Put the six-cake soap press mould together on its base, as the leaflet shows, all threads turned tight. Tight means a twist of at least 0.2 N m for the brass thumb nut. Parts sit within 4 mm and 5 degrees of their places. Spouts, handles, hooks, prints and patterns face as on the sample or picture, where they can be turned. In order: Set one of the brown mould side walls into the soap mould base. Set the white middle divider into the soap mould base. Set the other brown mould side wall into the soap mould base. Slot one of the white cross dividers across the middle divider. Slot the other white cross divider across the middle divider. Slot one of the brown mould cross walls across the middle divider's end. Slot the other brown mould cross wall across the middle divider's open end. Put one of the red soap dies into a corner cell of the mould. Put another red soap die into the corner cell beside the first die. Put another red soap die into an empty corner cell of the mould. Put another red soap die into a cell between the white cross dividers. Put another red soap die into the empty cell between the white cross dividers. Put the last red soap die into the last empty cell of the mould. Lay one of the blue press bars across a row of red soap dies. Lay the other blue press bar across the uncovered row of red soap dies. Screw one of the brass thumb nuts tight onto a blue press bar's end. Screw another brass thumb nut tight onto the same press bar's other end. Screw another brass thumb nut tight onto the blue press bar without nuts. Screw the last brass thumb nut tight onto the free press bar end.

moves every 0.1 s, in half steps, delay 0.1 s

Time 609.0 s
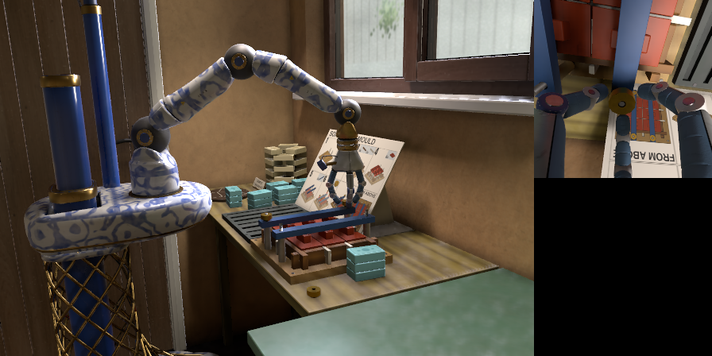C512 R554586574499600500481500598040t500472647i524514647m476514646e483487579

R501500497500388500500
R500500500500390500500t500503500i497499500m502499500
R500500500500400500500t500505500i495498500m504498500
R498500501502416499500t500505500
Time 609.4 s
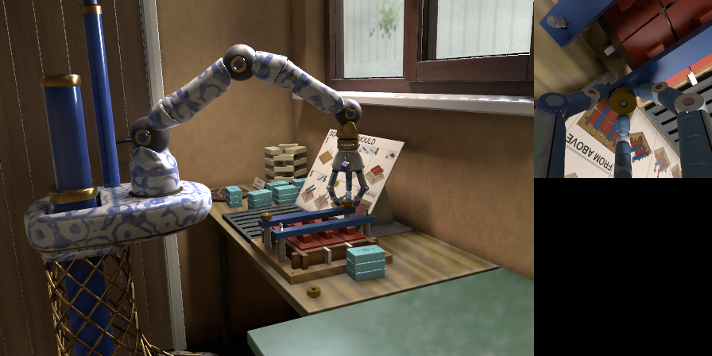C512 R555586573499600499417500556035t500475647i522513647m477513646e483487574

R500500500502446499500t500505500i495498500m504498500
R500500500500474500500t500505500i496497500m504498500
R500500500500490500500t500500499i500499500m504498500
R500500500500502500500t500499499m504498500
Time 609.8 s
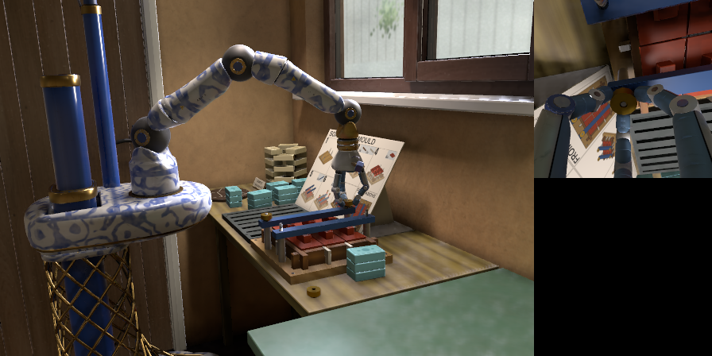C512 R555586573499600500405500532029t500478647i520512647m481511647e482488572

R500500500500540500500t500505499i495497498m502498499
R500500500500582500500t500509498i490494496m506496497
R500500500500604500500t500510497i488493495m509494495
R498500501500610500500t500510496i488493495m510493495
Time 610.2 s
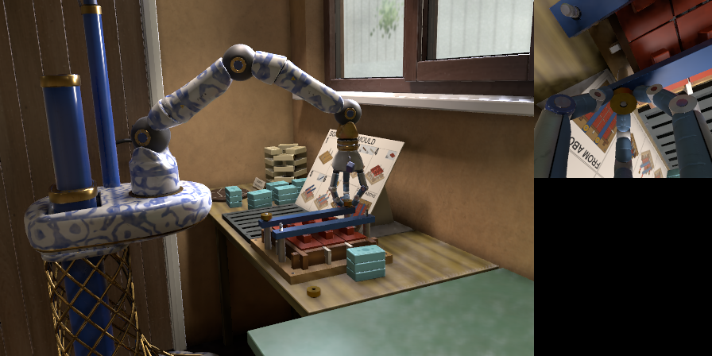C512 R555586573500600500431500573026t500479647i519511647m482511646e483487575

R498500501500610500500t500511495i487493494m511493494
R498500501500608500500m511493494
R501500502499608503500e504504535
R501498502499608503500
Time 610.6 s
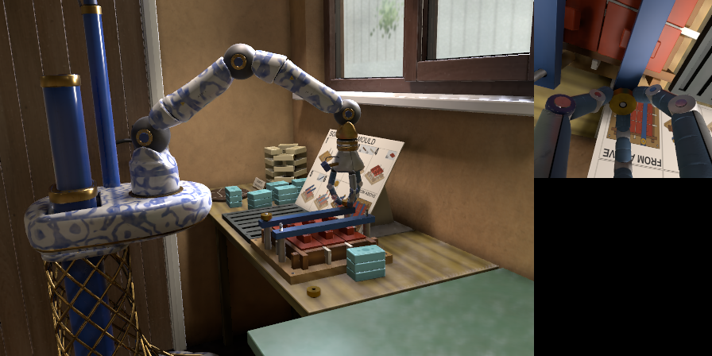C512 R555586573500600500503500600025t500479647i518511647m482510646e483487581

R499498503500608500500i487493494
R498500501500608500500
R498500501500608500500
R499498503500608500500
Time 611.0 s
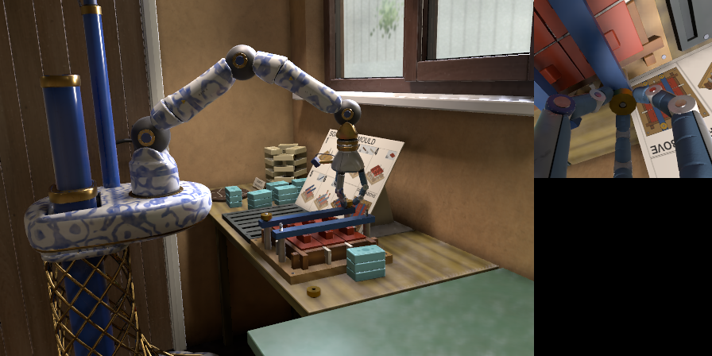C512 R555586573500600501573500568025t500479647i518511647m482510646e484487586

R499498503500608500500
R499500503500608500500
R499500503500608500500
R499500503500608500500
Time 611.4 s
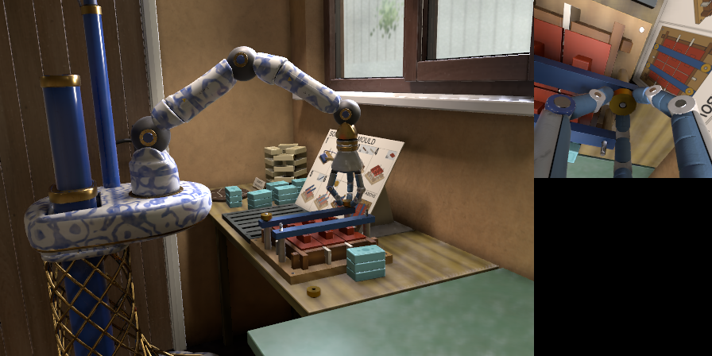C512 R554586573500600501600500497025t500479647i517511647m482510646e484488592

R501500502500610500500
R501498502500610500500
R501498502500608500500e504512535
R499500503500608500500
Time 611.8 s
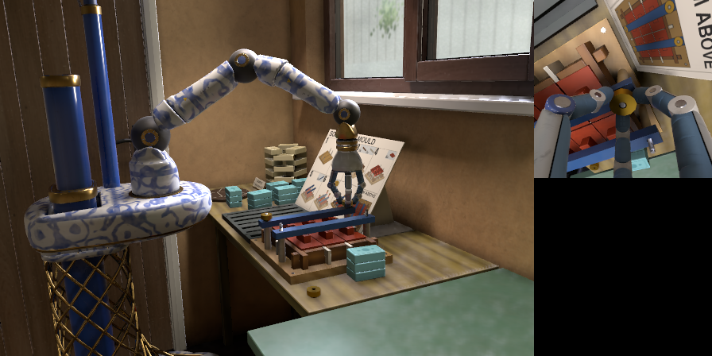C512 R555586573501600500568500427025t500479646i517511647m481510646e485490598

R499500503498608501500
R501500502500608500500i489492494m512494495
R501498502500608500500m513493494
R501498502500608500500m512494495
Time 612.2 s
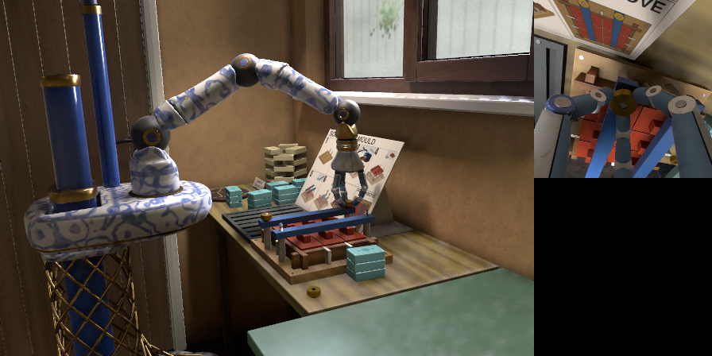C512 R555586573500600500496500400026t500480646i518512647m482511646e485493603

R501500502500608500500i488492494m513493494
R498500501500608500500
R500500500498610501500
R500498500498610501500e504524526
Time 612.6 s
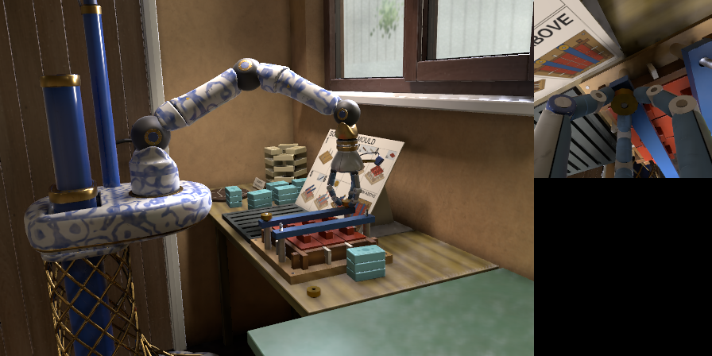C512 R555587573500600500426500432025t500480646i519512647m483512646e486496608

R500500500500608500500t499510496i486493494m511492495
R498500501499608498500
R498500501500608500500
R498500501500602500500
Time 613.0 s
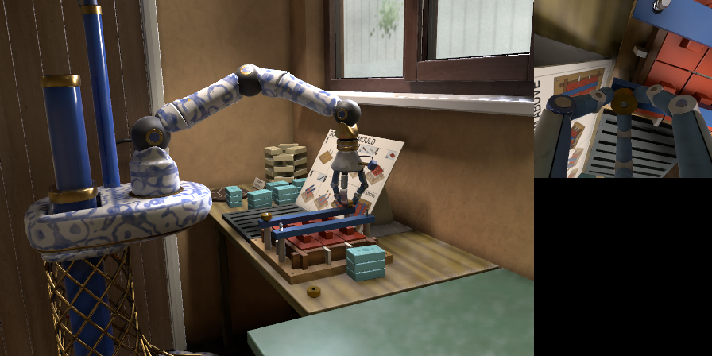C512 R555586573500600500400500504025t500480647i519511647m483511646e487500612

R498500501500566500500
hold
hold
hold
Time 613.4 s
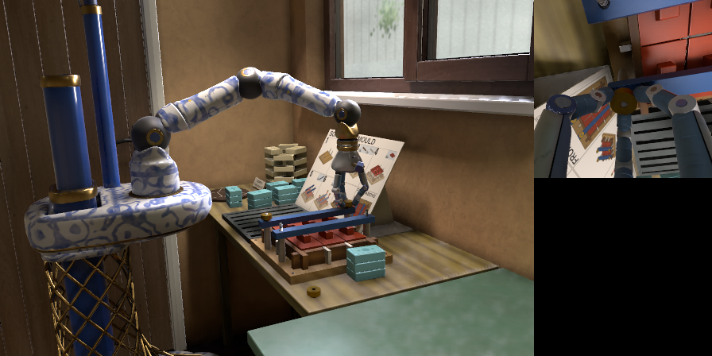C512 R555587573500600500406500533025t500480647i519511647m483511646e487502613

Rt500506498i492497497m505496498
R498500501500494500500t500501500i499500500m501500500
R498500501500490500500t500499500i501500500m499500500
R498500501501482502500t500499500i501501500m499501500
R500500500501450502500t500498499i502501499m498501499
R500500500500414500500t500498500i502502500m498502500e499490491
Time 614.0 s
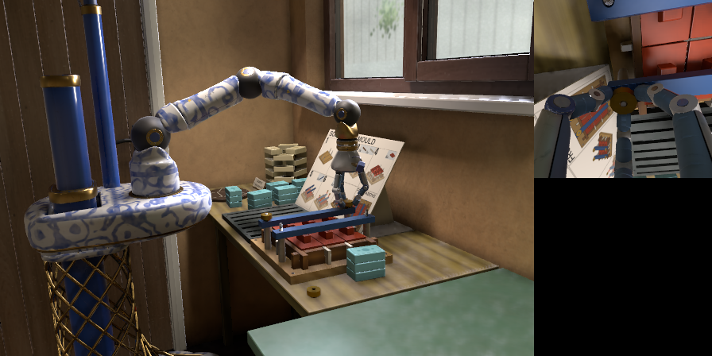C512 R554586573499600500403500523029t500477647i521512647m482512647e487501612

R499500498500396500500t500494499i505503499m495503500
R500500500500392500500t500495500i504502500
R502498499500392500500i502501500m496501501
R499498498500394500500m498500500
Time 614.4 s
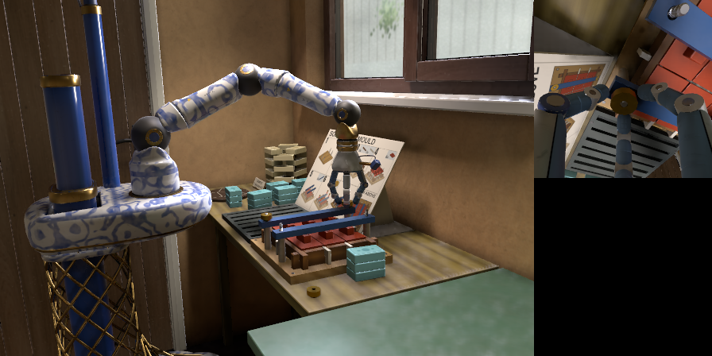C512 R555587573500600499413500451040t500472647i525515647m478514646e486497609

R500498500500394500500
R500500500500392500500m499500500
R500500500502392499500
R499500498500392500500e497486479
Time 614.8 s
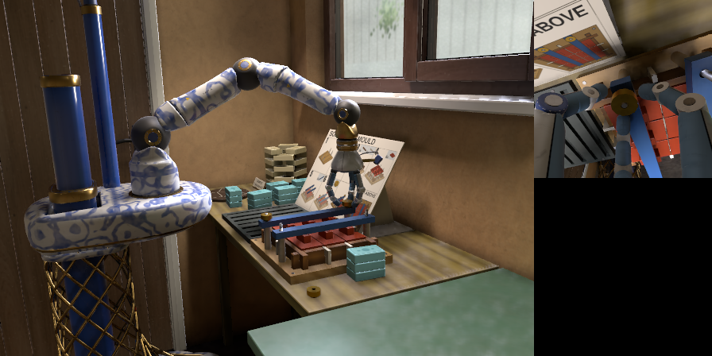C512 R555587573500600499472499404041t500471647i525515647m476514647e485493604

R500498500500394500500
R500500500501394502500
R500498500501392502500
R499500498500392500500
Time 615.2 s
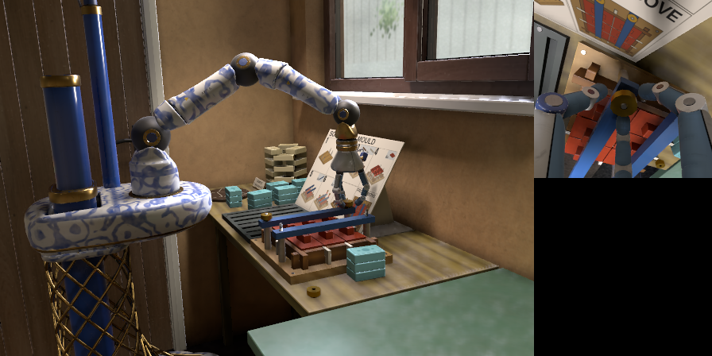C512 R555587573500600500548500412041t500471647i525515647m476514647e485491599

R500500500500394500500
R500498500502394499500
R500498500502392499500
R500500500500392500500e499494479
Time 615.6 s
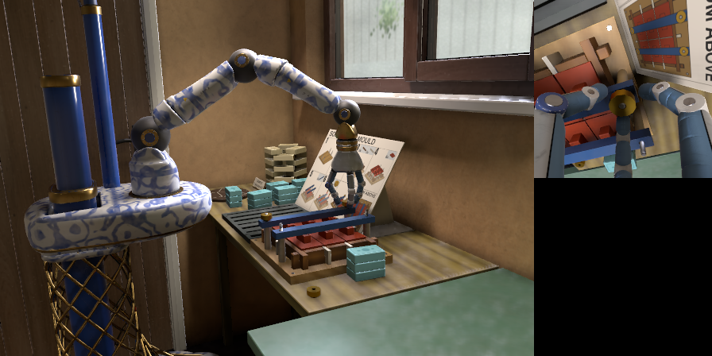C512 R555586573501600500596499471041t500471647i525515647m476514647e484488593

R500500500500394500500
R500500500500392500500
R499498498500392500500
R500500500500394500500
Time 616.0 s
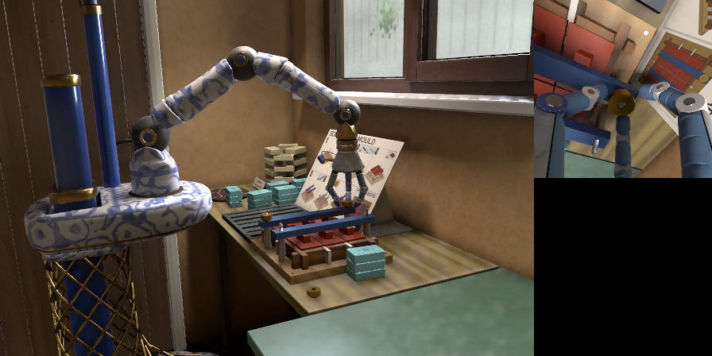C512 R555586573501600501588499547041t500471647i525515647m476514647e484487588

R500500500500394500500
R500500500500392500500
R500498500500392500500
R500500500500394500500
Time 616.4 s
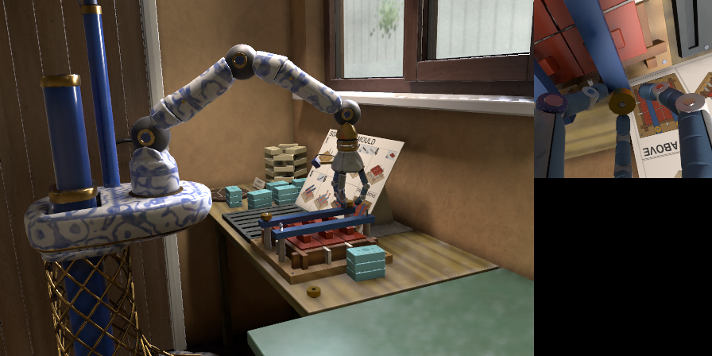C512 R555587573500600501530500595041t500471647i525515647m476514647e483487582

R500500500500394500500
R500500500500392500500
R500498500500392500500
R500500500500396500500t500503500i497498500m502498500
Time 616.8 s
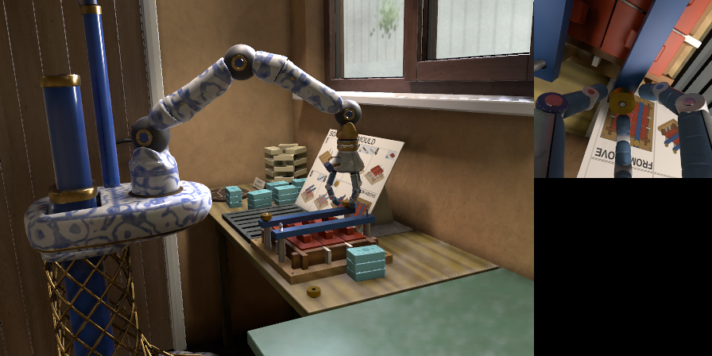C512 R555587573499600500454500589041t500471647i525515647m476514647e483487576

R499500498500404500500t500506500i495497500m504497500e497502483
R500500500502416499500m505497500
R498498501502444499500t500506500i495497500m505497500
R499500498500474500500t500506500i495497500m505497500
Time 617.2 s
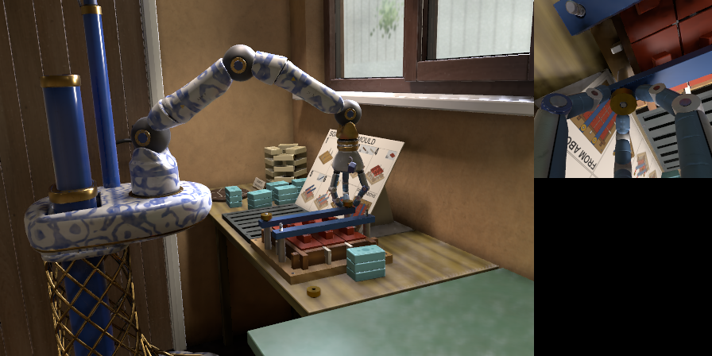C512 R555587573500600500410500543031t500477647i521512647m480512647e482488573

R500500500500490500500t500501500i500499500m505497500
R499500503500502500500t500503498i497497498m504498498
R498500501500540500500t500507497i492494496m508496496
R500500500500582500500t500510496i487493494m510494494
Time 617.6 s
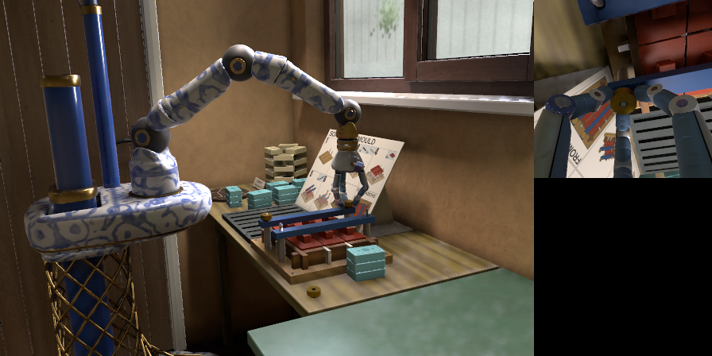C512 R554586573500600500408500540027t500478647i520511647m482510647e482487573

R500500500500604500500t500510496m510494495
R500500500500610500500t500511495i486493493m511493494
R500500500500610500500
R500500500500608500500i487493494
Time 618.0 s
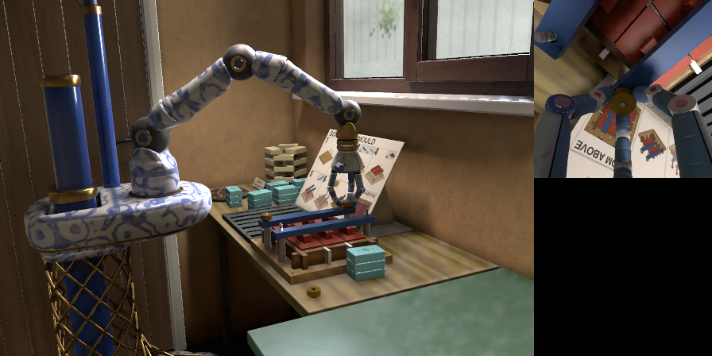C512 R555587573500600500459500591025t500479647i518511646m483510646e483487578

R499498503501608502500t500510496i488493494
R499498503501608502500
R500500500498608501500
R498500501498608501500
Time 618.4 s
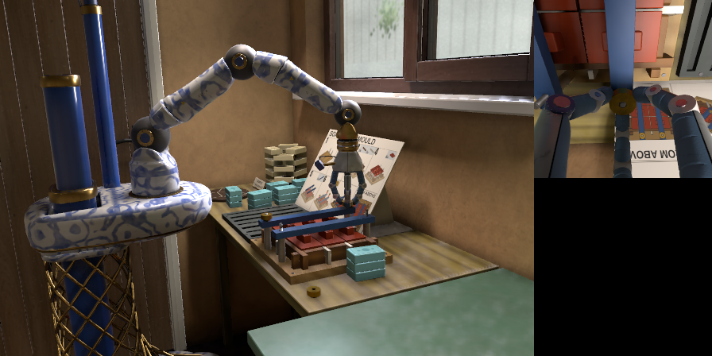C512 R555587573500600501536499593025t500479647i518510646m482509646e483487584

R499500503500608500500
R499500503500608500500e503504533
R499498503500608500500
R499500503500610500500
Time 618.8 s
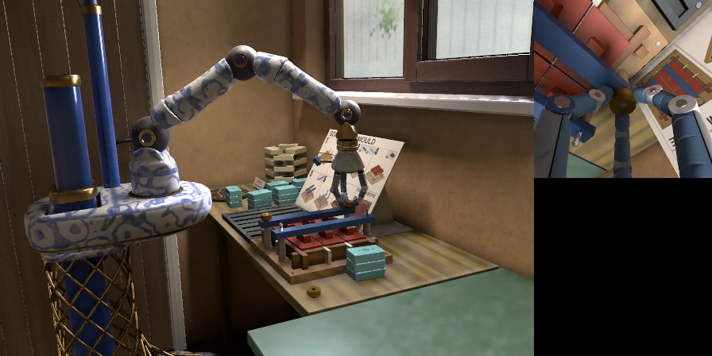C512 R555587573500600500591500541025t500479647i517511646m482509646e484488590

R499500503500610500500
R499500503500608500500
R499500503500608500500
R501498502500608500500i490492495m513494494
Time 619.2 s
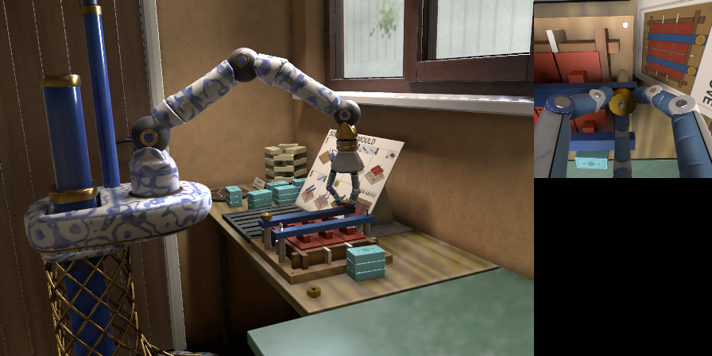C512 R555587573500600500593500464025t500479647i517511646m481509646e484489595

R501500502500608500500
R499500503500608500500
R499500503500608500500e503514533
R501500502500608500500
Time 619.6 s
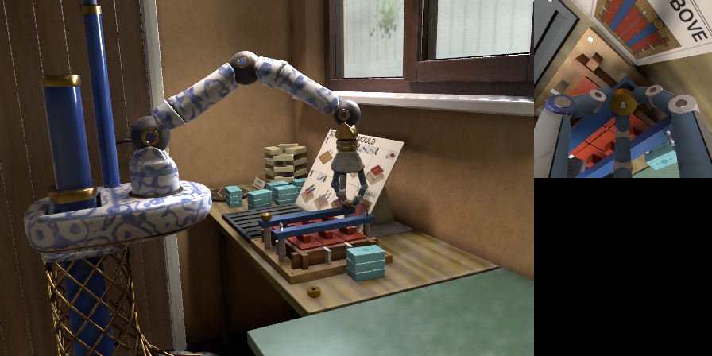C512 R554587573500600500540500408025t500480646i518511646m482510646e485492601

R501500502499608498500
R501500502499608498500
R501500502500608500500
R501500502500608500500
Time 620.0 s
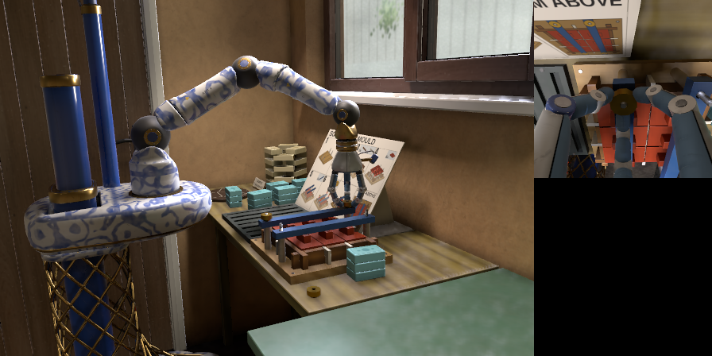C512 R554587573501600500464500407025t500480646i518511647m482511646e486495606

R500500500500608500500
R500500500500610500500
R500500500500610500500e504524523
R500500500498608501500i487492494m512491494
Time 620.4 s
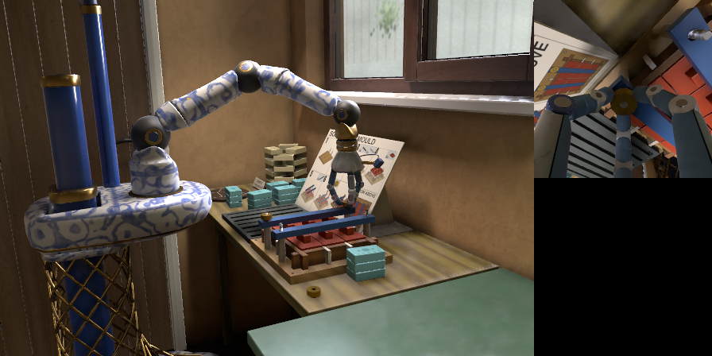C512 R555587573500600500408500460025t500480646i519511647m483511646e487499611

R498500501498608501500
R498500501500602500500
R500500500500566500500
hold
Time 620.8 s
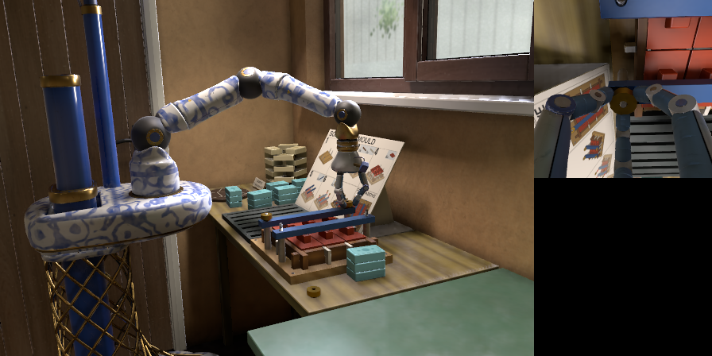C512 R555587573500600500405500532025t500479647i519510647m483510646e487502613

hold
hold
R500500500500498500500t500505498i493496497m506496497
R500498500500496500500t500501500i499500500m501500500
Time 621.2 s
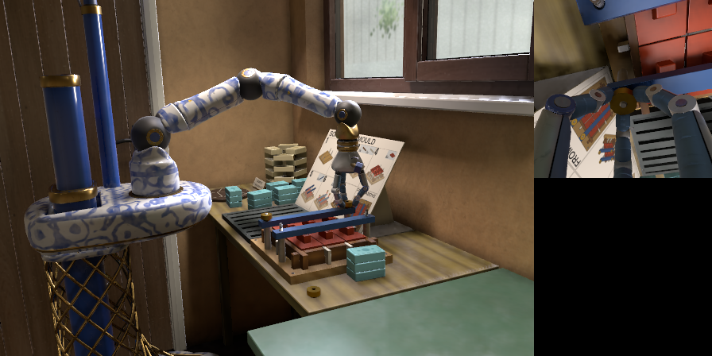C512 R555587573499600499407500536025t500479647i519511647m483510646e487502613

R500498500500492500500t500499500i501500500m499500500
R500500500500482500500t500498500i501501500m499501500
R498500501500448500500t500498500i502501500m498501500
R500500500500410500500t500497500i502501500m498502500e497486490
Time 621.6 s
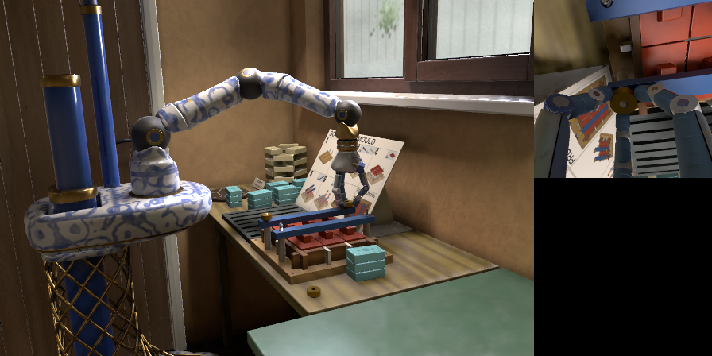C512 R554587573499600499402500518030t500477647i521512647m481511647e487501613

R500498500502392499500t500495500i505502500m495503500
R499500498500388500500i504502499
R499498498500386500500i502501499
R500500500500386500500
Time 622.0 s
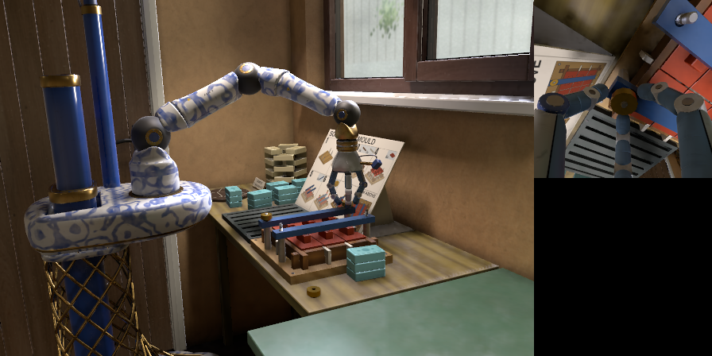C512 R554587573500600499419500442040t500472647i525514646m477514647e486497609

R500498500500388500500e498484480
R500500500501388502500
R500500500501386502500
R500500500500386500500
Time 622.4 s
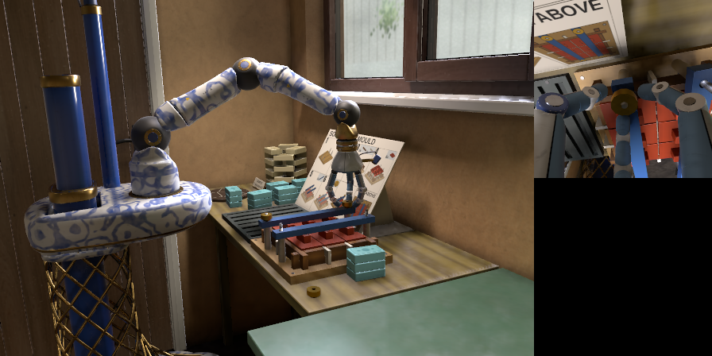C512 R555587573500600499487499401040t500472647i524514646m476514647e486494604

R500498500502388499500
R500498500500388500500
R499500498500388500500
R500500500500388500500
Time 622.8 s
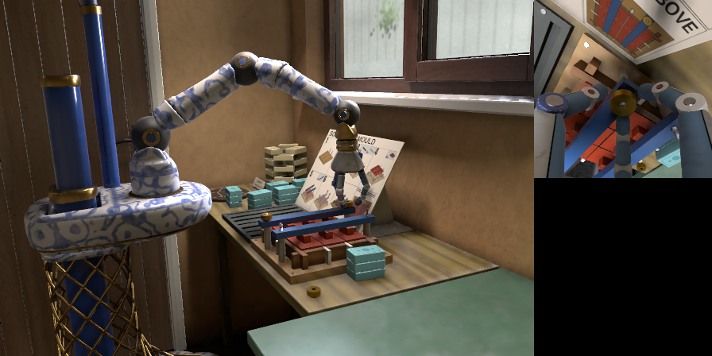C512 R555587573501600500563499423040t500472647i524514646m476514647e485490598

R500498500501388502500e499492475
R500498500501386502500
R500500500500386500500
R499500498502388499500
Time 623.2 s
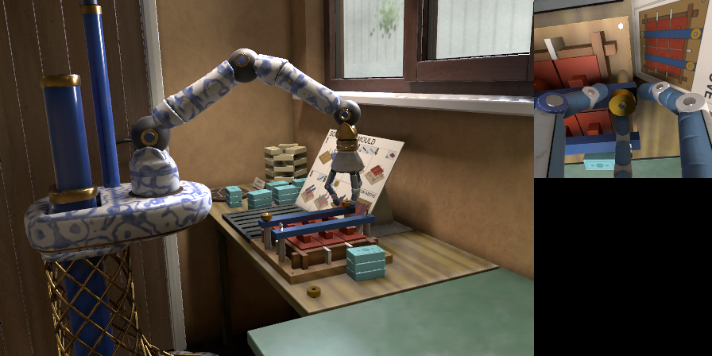C512 R555587573500600500600500494040t500472647i524514646m476514647e484488593

R499500498500388500500
R500500500500388500500
R501500502500388500500
R500500500501390502500t500504499i498499500m502499500
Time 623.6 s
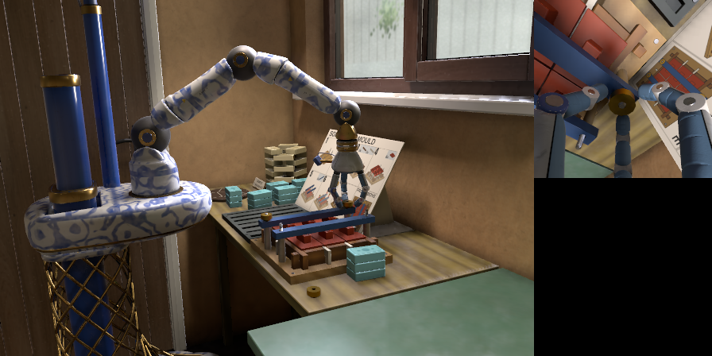C512 R555587573500600500573500568040t500472647i524514646m476514647e484487586

R499498498500398500500t500506499i496498500m504498500e499500479
R500500500500414500500t500506500
R501500502500446500500t500504500i496498500m504497500
R500500500500474500500t500499500i496498500m504497500
